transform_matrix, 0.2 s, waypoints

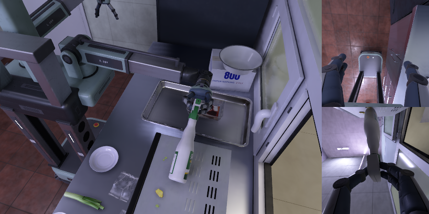R -213 -820 1204, -97 0 24, 0 -100 0, 18, tips 0 -20 145, 12 15 146, -12 17 146. L 552 -75 1100, 0 0 -100, 0 -100 0, 126, tips 0 75 145, 12 -74 147, -12 -74 147. Camera -733 -853 1776, 64 20 -74, 28 -96 -2
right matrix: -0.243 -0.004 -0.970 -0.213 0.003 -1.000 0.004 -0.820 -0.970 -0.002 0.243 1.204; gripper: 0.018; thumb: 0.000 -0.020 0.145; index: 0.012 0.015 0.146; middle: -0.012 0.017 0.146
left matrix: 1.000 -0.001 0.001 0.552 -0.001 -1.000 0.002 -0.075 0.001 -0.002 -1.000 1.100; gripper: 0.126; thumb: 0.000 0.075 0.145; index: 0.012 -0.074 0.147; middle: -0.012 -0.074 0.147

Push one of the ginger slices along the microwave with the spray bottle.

right matrix: -0.247 0.001 -0.969 -0.174 0.005 -1.000 -0.002 -0.829 -0.969 -0.005 0.247 1.205; gripper: 0.004; thumb: 0.000 0.002 0.136; index: 0.012 -0.004 0.137; middle: -0.012 0.001 0.140
left matrix: 1.000 0.000 0.000 0.553 0.000 -1.000 0.001 -0.074 0.000 -0.001 -1.000 1.099
